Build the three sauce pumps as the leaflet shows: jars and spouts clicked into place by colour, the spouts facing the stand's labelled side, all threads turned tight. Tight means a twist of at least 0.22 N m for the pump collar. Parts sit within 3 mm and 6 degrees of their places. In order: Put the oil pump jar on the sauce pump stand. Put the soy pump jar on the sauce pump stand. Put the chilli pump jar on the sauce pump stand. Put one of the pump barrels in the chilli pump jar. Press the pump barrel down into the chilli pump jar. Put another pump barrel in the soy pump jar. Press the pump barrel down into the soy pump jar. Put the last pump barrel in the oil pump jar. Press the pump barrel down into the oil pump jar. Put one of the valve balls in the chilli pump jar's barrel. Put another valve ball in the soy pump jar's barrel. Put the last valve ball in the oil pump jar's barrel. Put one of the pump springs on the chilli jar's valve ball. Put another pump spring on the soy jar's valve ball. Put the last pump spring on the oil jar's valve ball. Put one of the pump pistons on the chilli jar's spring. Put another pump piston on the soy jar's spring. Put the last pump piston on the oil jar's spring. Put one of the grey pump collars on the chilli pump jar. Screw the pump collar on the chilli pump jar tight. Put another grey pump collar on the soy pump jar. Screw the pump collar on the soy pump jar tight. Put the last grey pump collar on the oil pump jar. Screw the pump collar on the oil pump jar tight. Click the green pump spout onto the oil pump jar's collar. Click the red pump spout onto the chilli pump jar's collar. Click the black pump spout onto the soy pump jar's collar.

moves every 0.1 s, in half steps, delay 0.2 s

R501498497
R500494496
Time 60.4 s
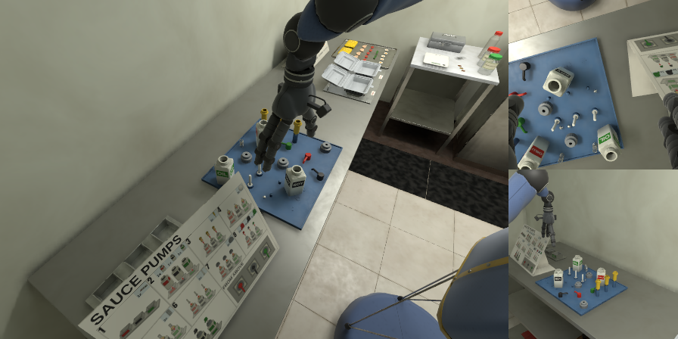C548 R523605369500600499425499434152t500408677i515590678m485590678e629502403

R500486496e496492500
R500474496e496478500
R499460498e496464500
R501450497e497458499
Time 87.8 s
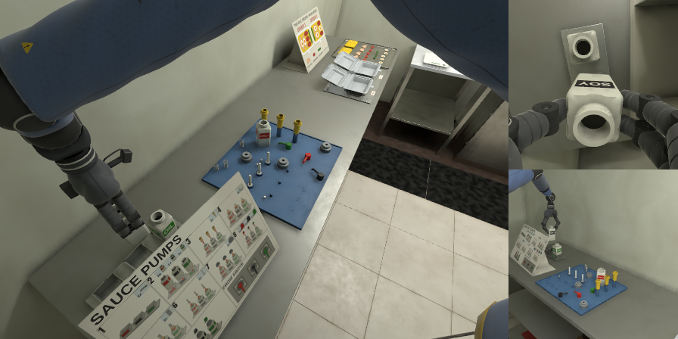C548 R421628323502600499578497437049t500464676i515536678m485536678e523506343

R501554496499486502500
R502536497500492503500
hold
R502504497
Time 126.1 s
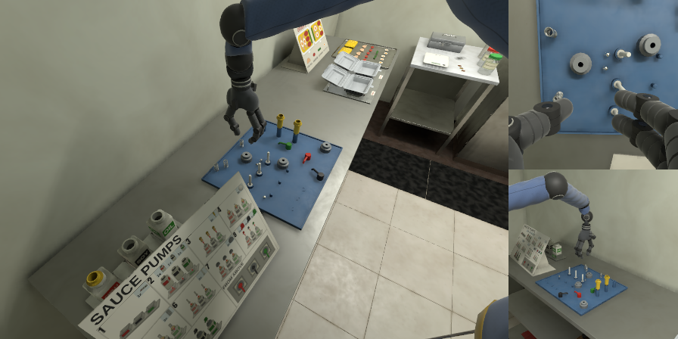C548 R497637425504600496586495450045t500465676i515533678m485533678e596513410

R576500603e553532525
R576502603e549540525
R576504600500500500500e541532519
R572504595e531520512
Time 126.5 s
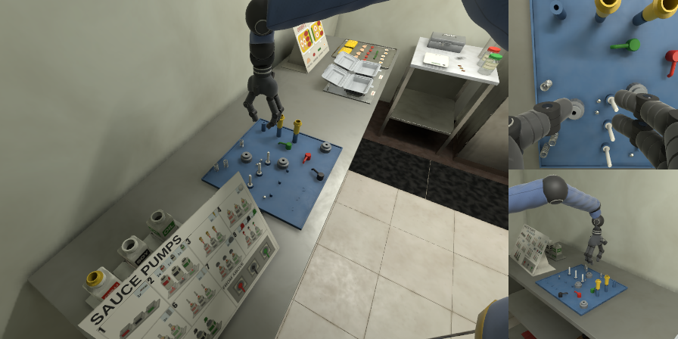C548 R513638447504600496586495450045t500465676i515533678m485533678e609517415

R561504580
R548506564
R533508543
R521510525
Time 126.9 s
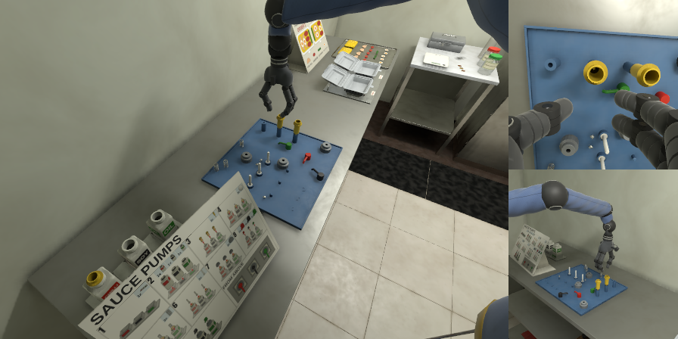C548 R526640465503600496586495450045t500465676i515533678m485533678e615520417

hold
R503498500
hold
hold
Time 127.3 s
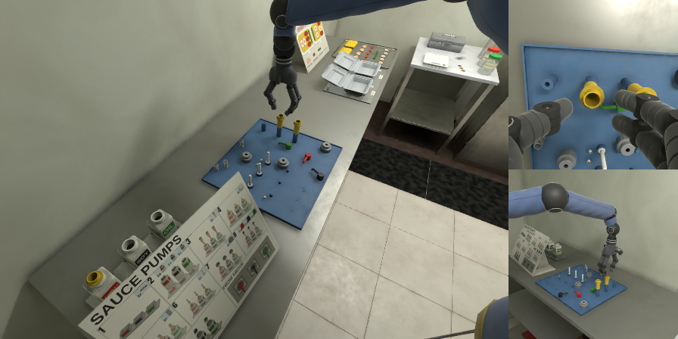C548 R529641469503600496586495450045t500465676i515533678m485533678e616521418

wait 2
R498496496
hold
R499494494
hold
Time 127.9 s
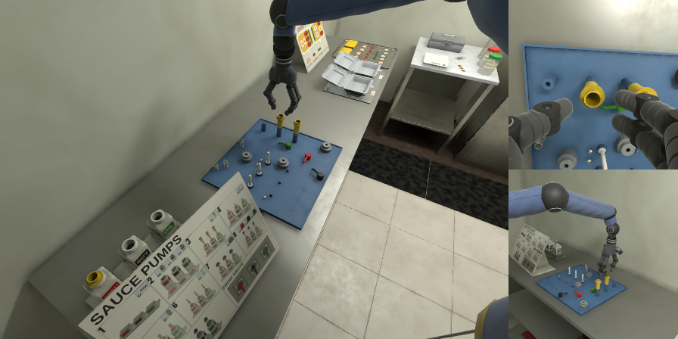C548 R528641469504600496586495450045t500465676i515533678m485533678e616521417

hold
hold
R501516498t500501500i500498500m500499500
R500536500t500505499i500496499m500497499e487534505
R501554498t500502500i500498500m500499500e490556510
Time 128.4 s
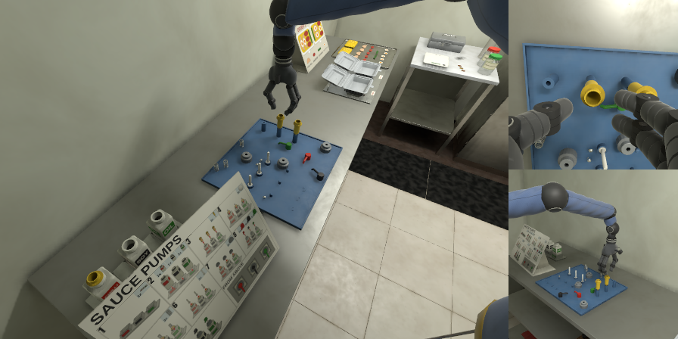C548 R528641468503600496586495450045t500465676i515533678m485533678e616521418

R501558498t500500501i500501500e489554509
R502548497t500498501
R499528494t500499500i500501500
R501510496
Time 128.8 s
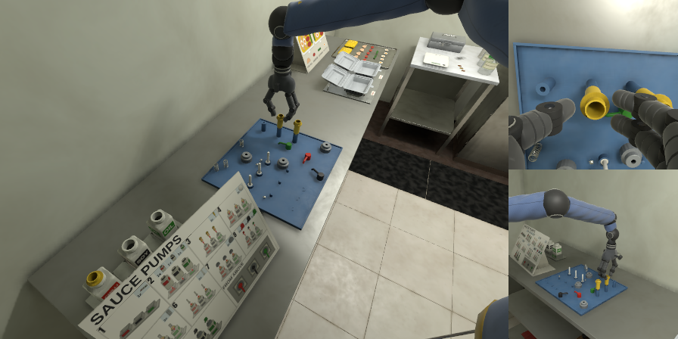C548 R528653469504600496586495450042t500467677i515531678m485532678e615530419

R501502496
hold
hold
Rt500504500i500496500m500496500
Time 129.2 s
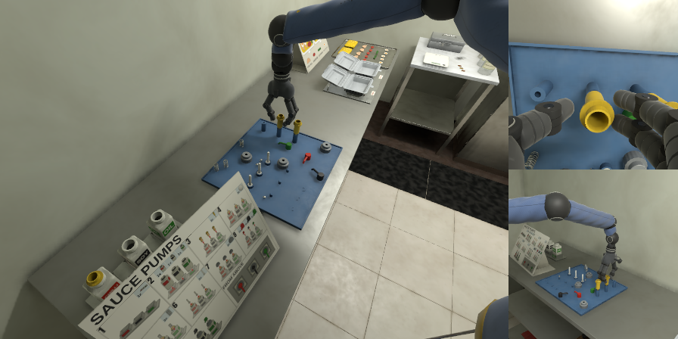C548 R528656469504600496586495450043t500466677i515532678m485532678e614531419

Rt500505500i500495500
Rt500505500m500496500
Rt500505500i500495500m500496500
Rt500505500i500495500m500496500
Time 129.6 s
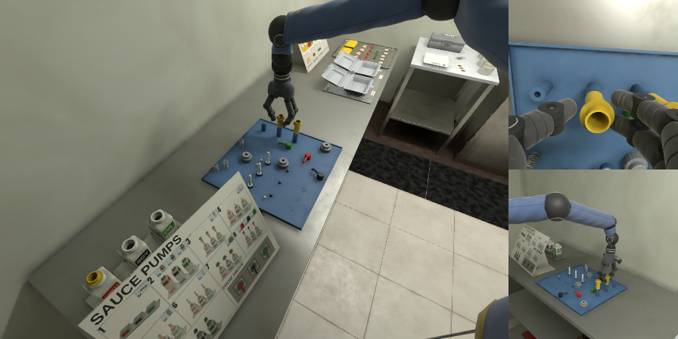C548 R528656469504600496586495450035t500471676i515528678m485529678e615531419

Rt500505500i500495500m500496500
Rt500505500i500495500m500496500
Rt500505500i500495500m500496500
Rt500505500i500495500m500496500
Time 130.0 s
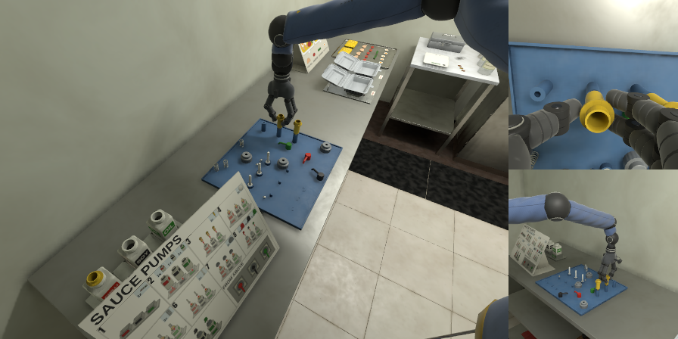C548 R528656469504600496586495450023t500477676i515522678m485524678e615531419

Rt500505500i500495500m500496500
Rt500499500i500501500m500496500
Rt500499500i500501500m500496500
Rt500502499i500498499m500501500
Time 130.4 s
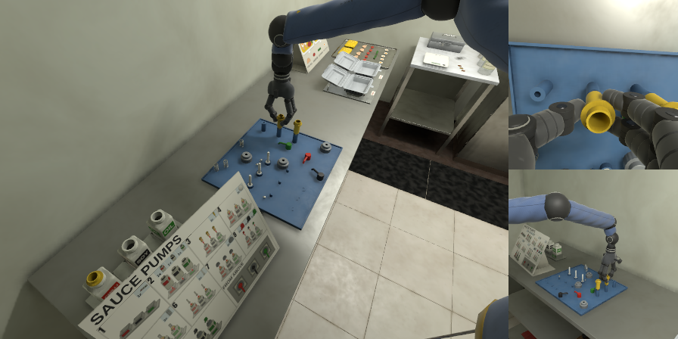C548 R528656469504600496586495450016t500481677i515519679m485520678e615531419

Rt500507498i500495499m500499499
Rt500508498i500494499m500498499
Rt500507498m500496499
Ri500493498m500495499
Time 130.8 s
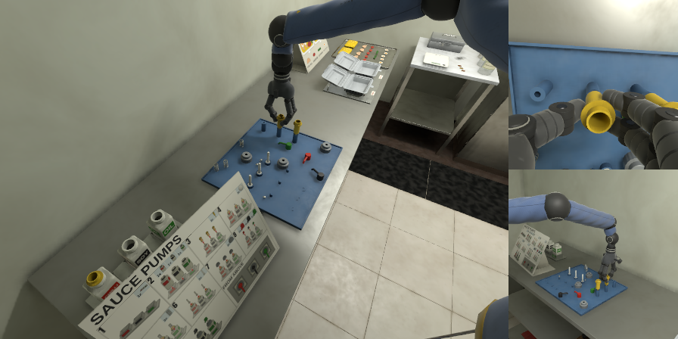C548 R528656469504600496586495450015t500482676i515519678m485519678e615531419

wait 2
R502478497
R502458497
R501438498
R499430494
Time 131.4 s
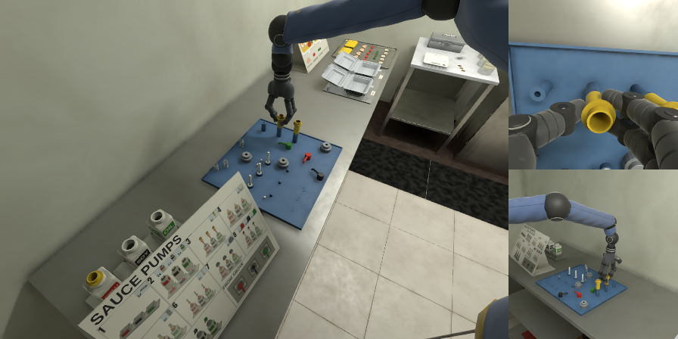C548 R528654469503600497586495450014t500482677i515519679m485519678e616529419

R492438484
R480452469t500507497i500493497m500495498
R460466445t500508497e470486491
R442472420e459484488
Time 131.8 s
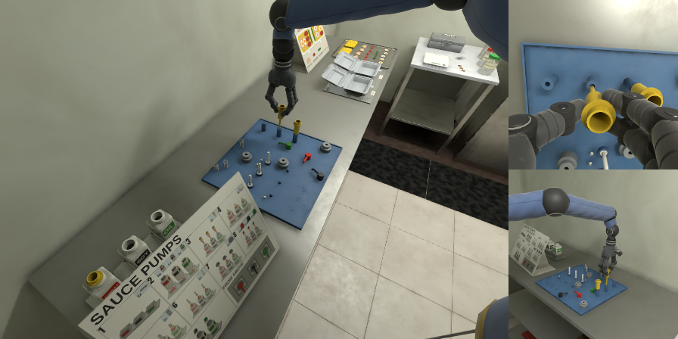C548 R527642467503600497586496450014t500482677i515518679m485519678e617524418

R431474404e453486486
R428476397e449490486
R426478394i500493498m500495498
R426478394m500494498
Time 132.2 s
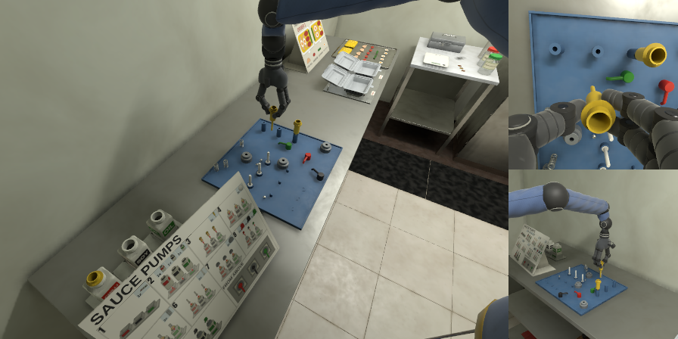C548 R515636451504600497586495450013t500482676i515518678m485518678e609519416

R425480395t500509496i500492497
R424482397e430496478
R423480394t500509497e428492474
R425480395e428492471
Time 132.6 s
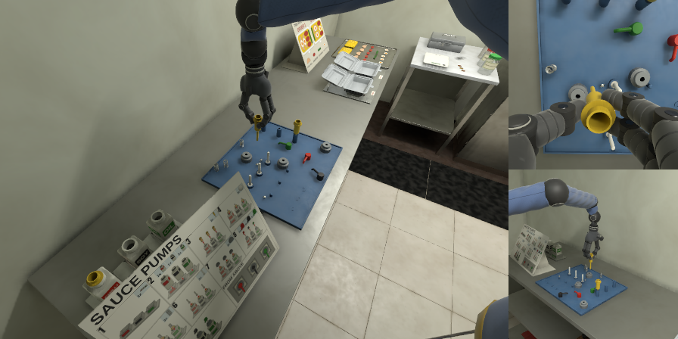C548 R499633429504600497586495450013t500482676i515518678m485518678e598517412

R426480394e422486465
R426480394498500499500e418472454
R425480395e415474450
R425480395e419488452
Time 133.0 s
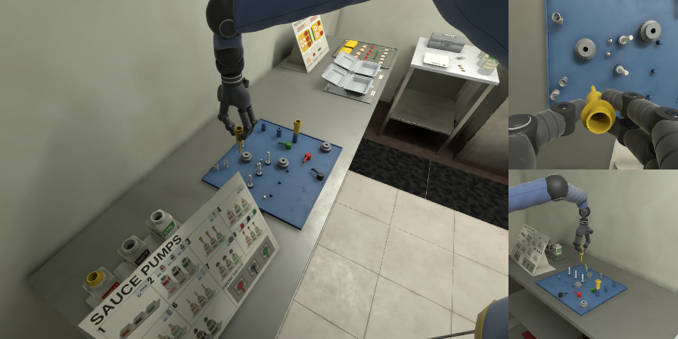C548 R483630408504600496586495450013t500482676i515518678m485518678e582512404

R425480395
R425480395
R425480395
R425482395e418486432
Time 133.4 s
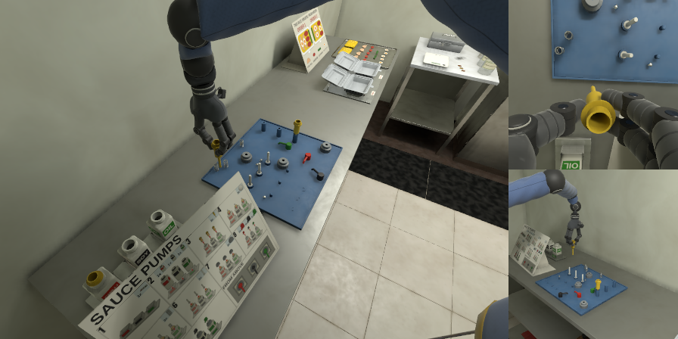C548 R467626386505600496586494450013t500482676i515518678m485518678e566510394

R426482394e416474421
R424480392e419484421
R425478395e421500425
R426482396e422508423
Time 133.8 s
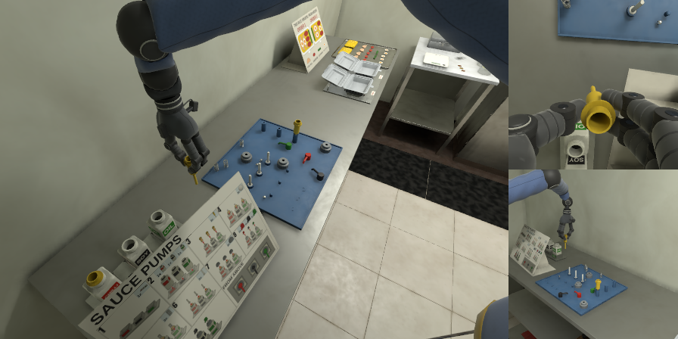C548 R451623365505600496586493450013t500482676i515518678m485518678e550505379

R425482395
R425486395498500499500
R426490396
R431496400e430512401
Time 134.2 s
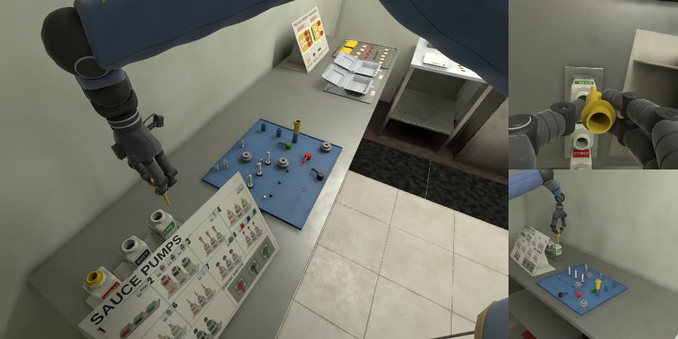C548 R434619344505600496586493450013t500482676i515518678m485518678e534506362

R442506415e446504410
R455512436e458512428
R472518460e470524456
R488518479
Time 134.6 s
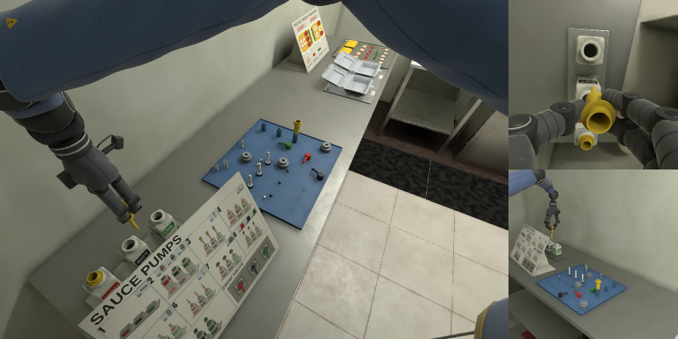C548 R421620325506600495586492450013t500482676i515518678m485518678e522507343

R497512493
R501502496500500503500
hold
hold
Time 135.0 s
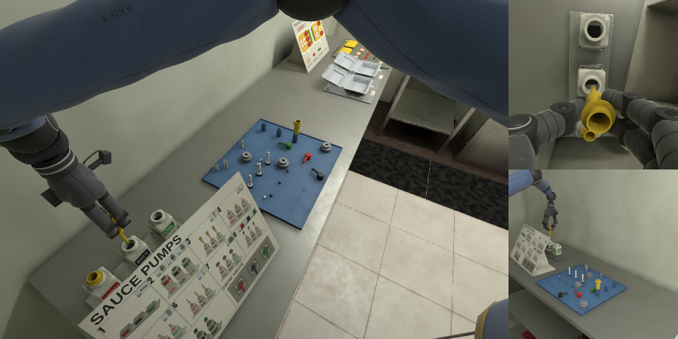C548 R418623321506600495586492450013t500482676i515518678m485518678e521510342

hold
hold
hold
R503500500
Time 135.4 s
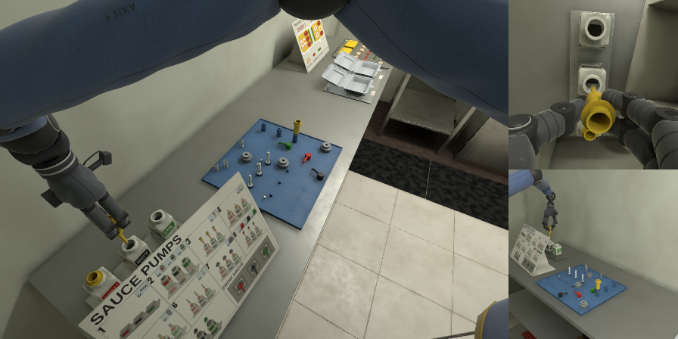C548 R418623321505600495586493450013t500482676i515518678m485518678e521509342

hold
hold
hold
R503516495502500501500
R505536496
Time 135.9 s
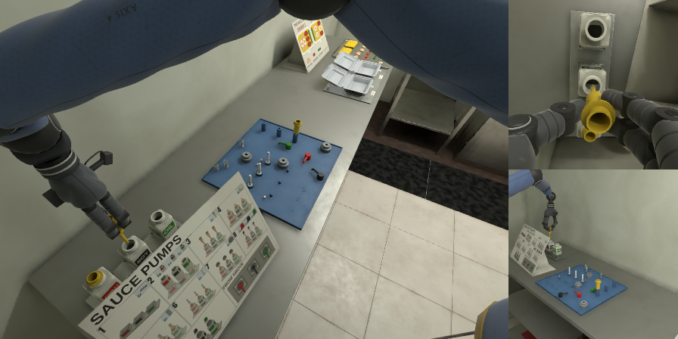C548 R418623321505600495586493450013t500482676i515518678m485518678e521510342

R505554496502500501500
R503560500
R502550497
R502532497
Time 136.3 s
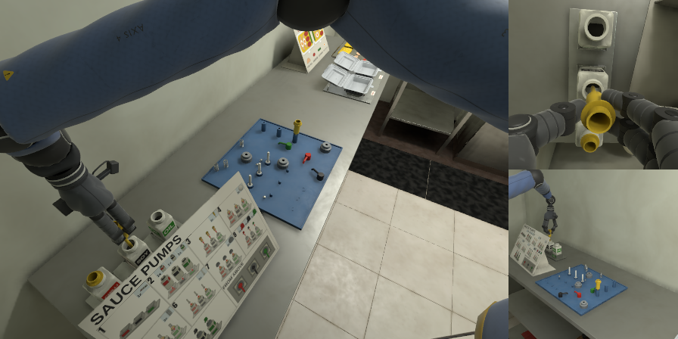C548 R418633321505600496586494450013t500482676i515518678m485518678e520515344

R501512496
hold
hold
hold
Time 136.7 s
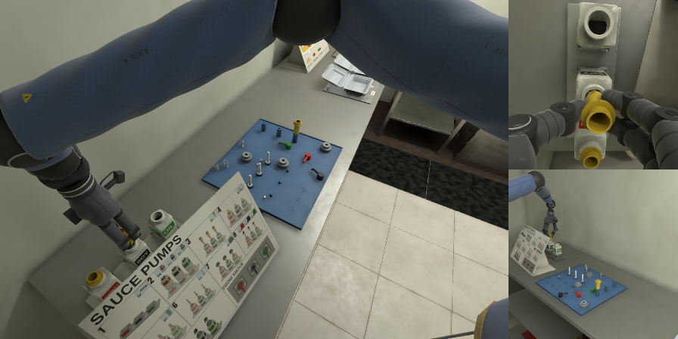C548 R418638321504600496586494450013t500482676i515518678m485518678e519518345

R501500498
R501502498500500503500
R501504496
R502504497
R501508496
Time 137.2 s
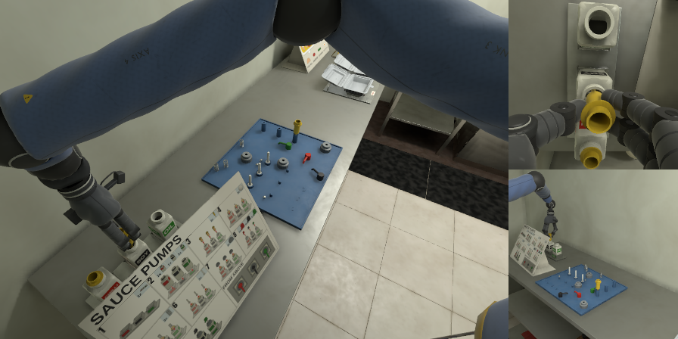C548 R418639321503600496586495450013t500482676i515518678m485518678e520518346

R501512498
R502516497
R502518497
R501516496
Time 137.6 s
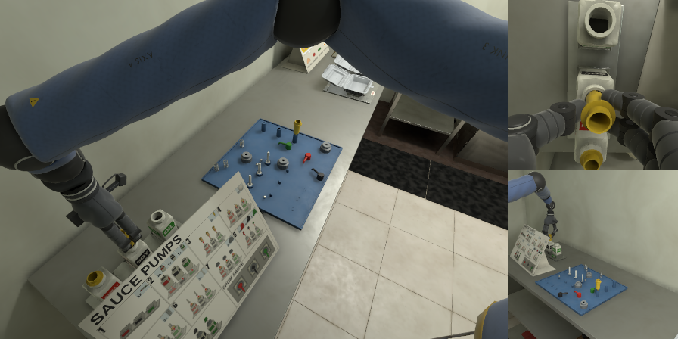C548 R418641321503600496586495450013t500482676i515518678m485518678e519520346

R500512497
hold
R502500497
hold
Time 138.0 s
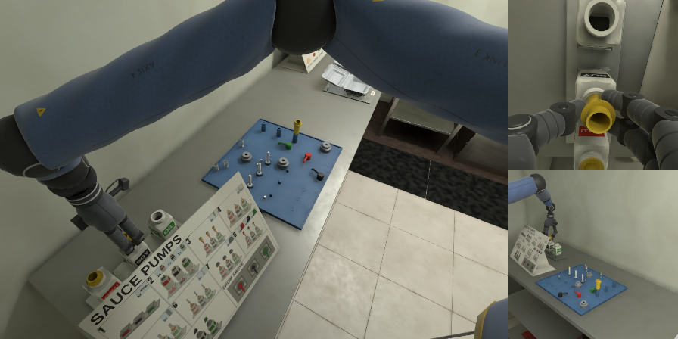C548 R418645321503600496586495450013t500482676i515518678m485518678e519522346

hold
R501500498t500507497i500494498m500495498
R501502498t500502499i500498499m500498499
R501504498t500499500i500501500m500501500
R501508498t500498500i500502500m500502500
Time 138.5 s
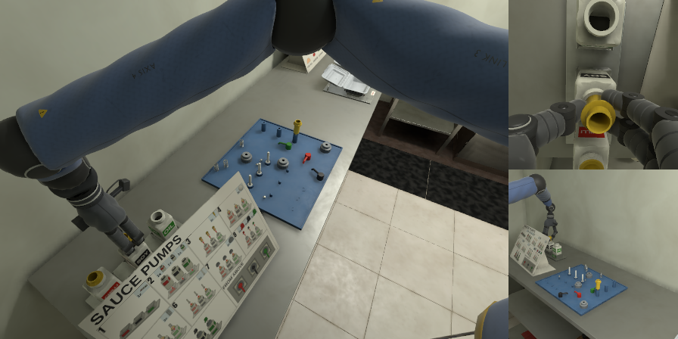C548 R418645321503600496586495450014t500482676i515518678m485518677e519522346

R502510497t500497500i500504501m500504500
Rt500496500i500505501m500505501
R502494497t500487499i500515501m500515501
R502474497t500486500i500519502m500520502
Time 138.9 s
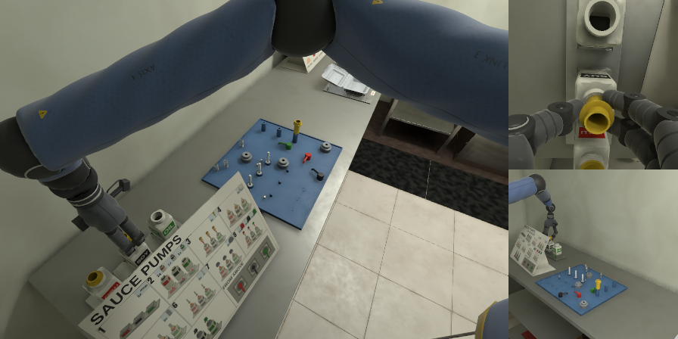C548 R418645321503600496586495450018t500479677i515519677m485519677e518523346

R501452496500500500500t500491500i500516501m500517501
R504438501i500504500m500503500e504464488
R518450516i500498500m500497500e513468506
R536468535
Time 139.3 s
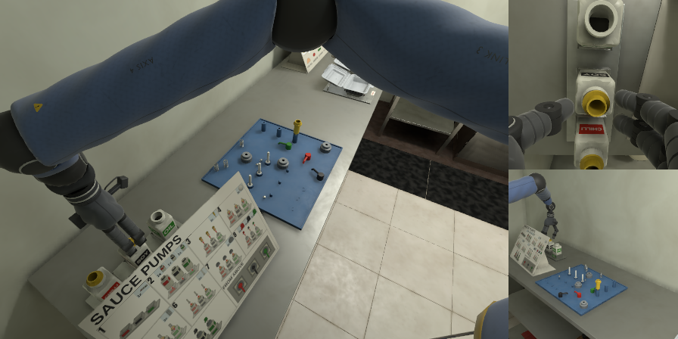C548 R418639321503600496586495450049t500466677i515536678m485538678e520517346

R558486560
R574492579m500499500
R584496589
R587496588
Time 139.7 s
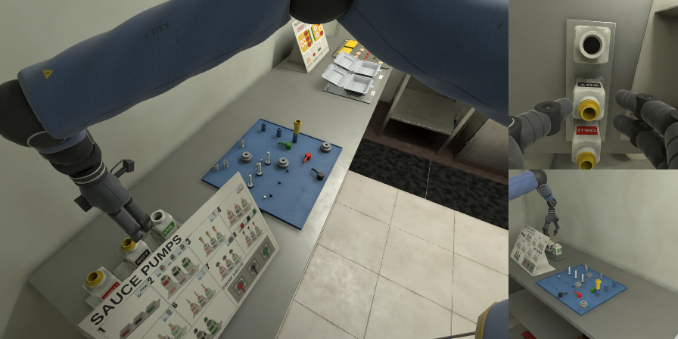C548 R425634328503600496586495450046t500466677i515534678m485534678e526513354

R587498588e569488576
R587500588
R586500590
R587502591
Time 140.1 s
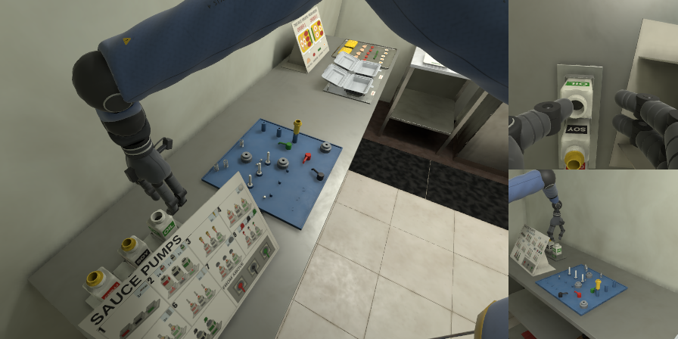C548 R445634350503600496586496450045t500466677i515533678m485534678e546508377

R587502591e576494562
R587500591
R586498590
R586500590e584528565
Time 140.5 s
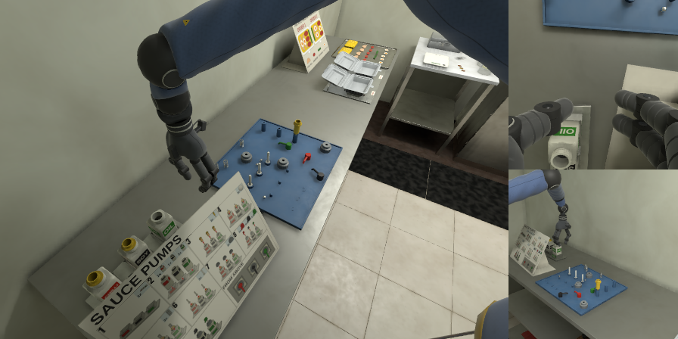C548 R463635369503600496586496450045t500466677i515533678m485534678e564506391

R586500590e585532563
R587502591e585522553
R588500590e580510542
R587500588e579508537
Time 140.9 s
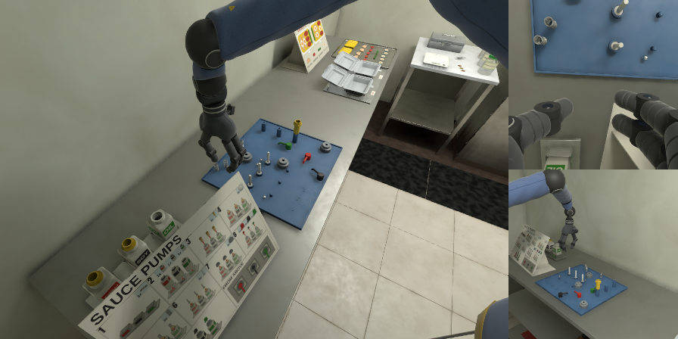C548 R481635389503600496586496450045t500466677i515533678m485534678e583510404

R586498590e577508533
R587502591e580508529
R587502591e575510526
R586500590e574510523
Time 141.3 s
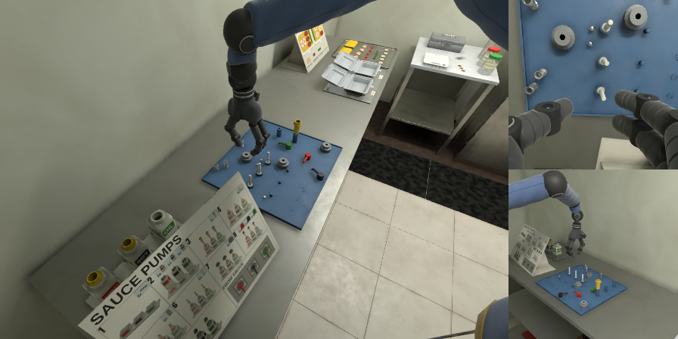C548 R499636408503600496586495450045t500466677i515533678m485534678e601511411

R587500588e571512521
R586500590e572518519
R587502591e574540523
R587502588e571542521
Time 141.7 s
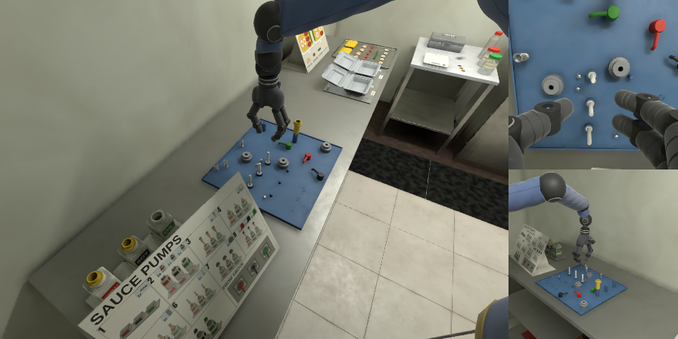C548 R517637428503600496586495450045t500466677i515533678m485534678e618513416

R585502587e563530515
R580504581e547518509
R566506569
R551506553
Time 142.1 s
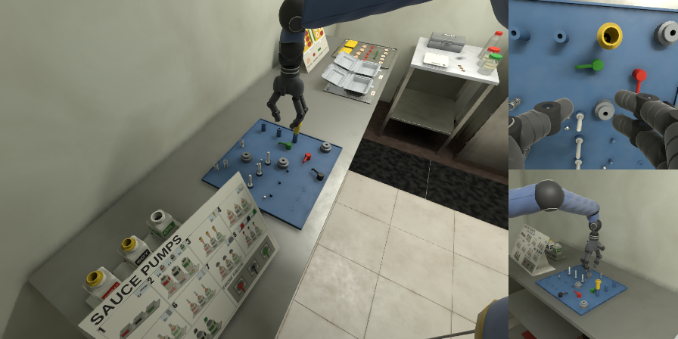C548 R535638447503600496586495450045t500466677i515533678m485534678e633519419

R535508534
R521508519
R510504507
hold
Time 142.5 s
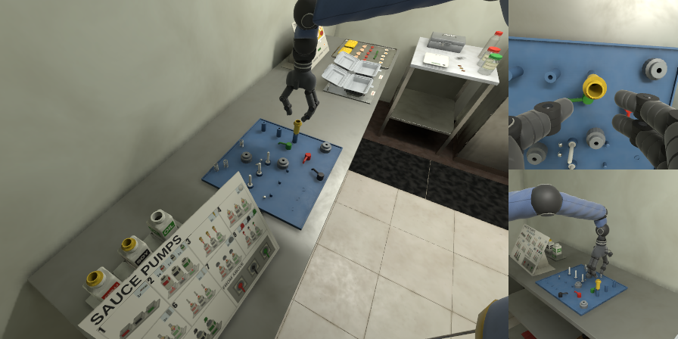C548 R545641458503600496586495450045t500466677i515533678m485534678e638521420

hold
hold
R501496498
R501500498t500501500i500499500m500499500
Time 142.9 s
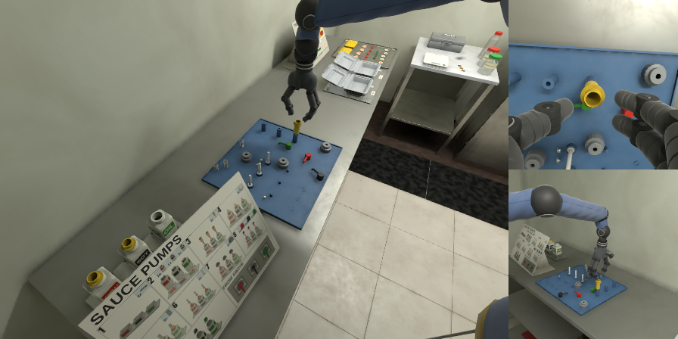C548 R546641458503600496586495450045t500466677i515533678m485534678e639521420

R501516498
R500534497i500499500m500499500e488528506
R500552497m500499500e490548510
R501558498
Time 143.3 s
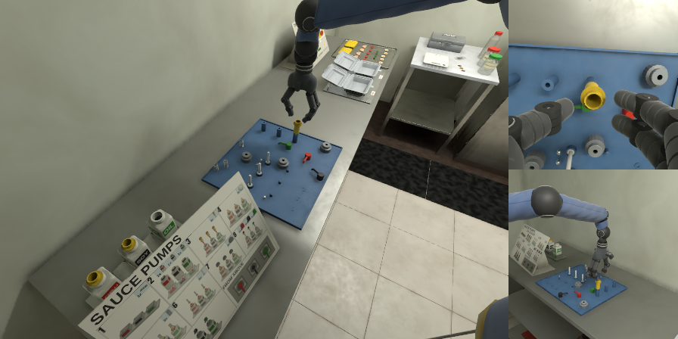C548 R545645459503600496586495450044t500466677i515533678m485533678e638523420

R502548497
R501528496
R501510496
hold
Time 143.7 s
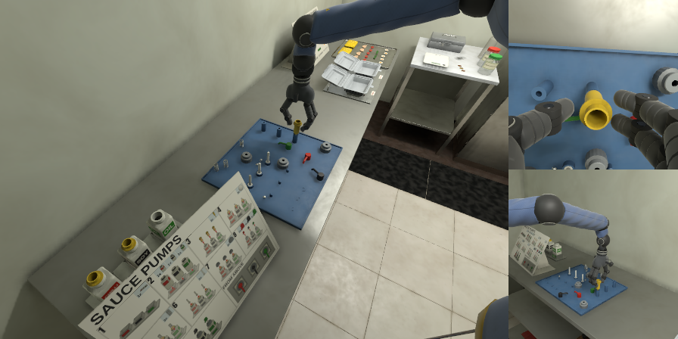C548 R546656459504600496586495450043t500466677i515532678m485532678e637530422

hold
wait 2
R500496497
hold
hold
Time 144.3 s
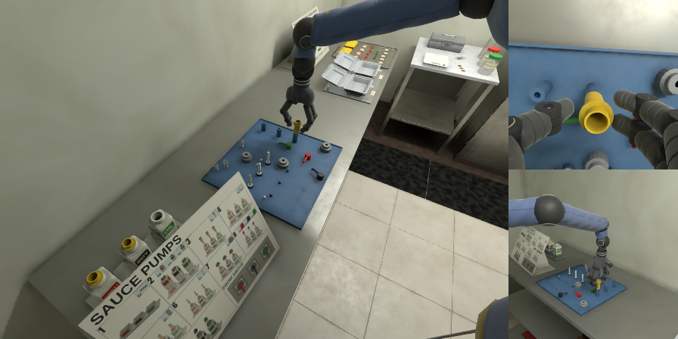C548 R545656459503600497586495450043t500466677i515532678m485532678e637530422

hold
Rt500505500i500495500m500495500
hold
Rt500505500i500495500m500495500
Rt500505500i500495500m500495500
Rt500505500i500495500m500495500
Rt500505500i500495500m500495500
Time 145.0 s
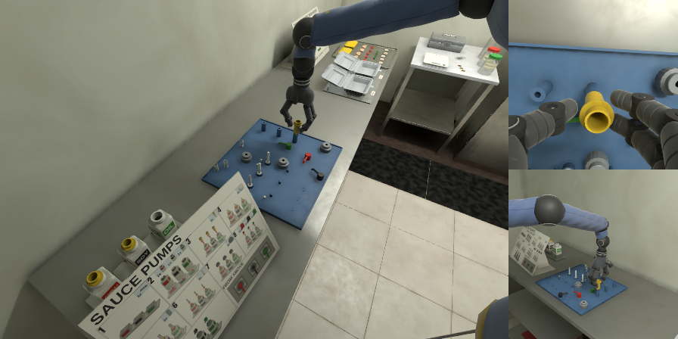C548 R545656459503600497586495450033t500472677i515527678m485527678e637530422

Rt500505500i500495500m500495500
Rt500505500i500495500m500495500
Rt500505500i500495500m500495500
Rt500505500i500495500m500495500
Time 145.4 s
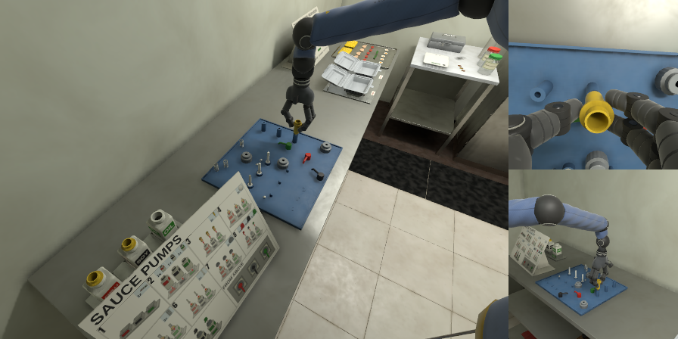C548 R545656459503600497586495450020t500478677i515521678m485521678e637530422

Rt500501500i500499500m500499500
Rt500504498i500497498m500497498
Rt500507496i500494497m500494497
Rt500510496i500492497m500492497
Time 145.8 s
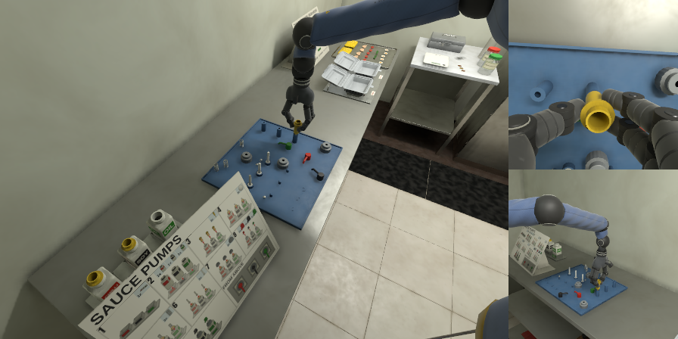C548 R545656459503600497586495450015t500481677i515519678m485519679e637530422

Ri500493498
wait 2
R501476496
R502456497
R500436497
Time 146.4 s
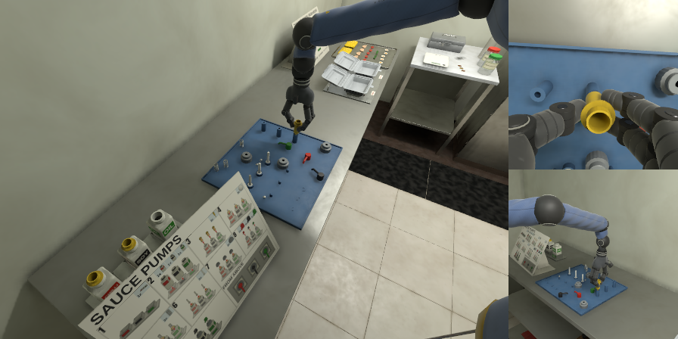C548 R546656459503600497586495450013t500482676i515518678m485518678e637530422

R499432494
R489440485e489476495
R475456470
R449466447
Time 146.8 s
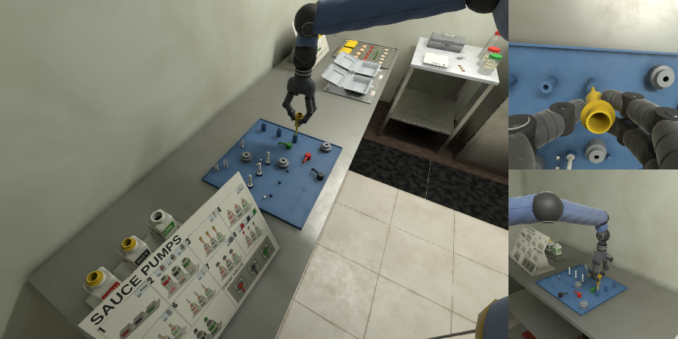C548 R545644458503600497586496450013t500482676i515518678m485518678e639525421

R430474426
R416476411e430484492
R412478406e422482489
R409478404e419484487
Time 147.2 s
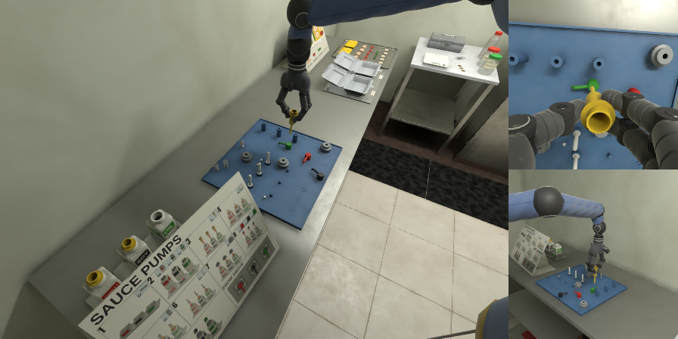C548 R534638447503600497586496450013t500482676i515518678m485518678e629521419

R411482405e417490485
R411482405e417492483
R408482405e410492478
R409482404
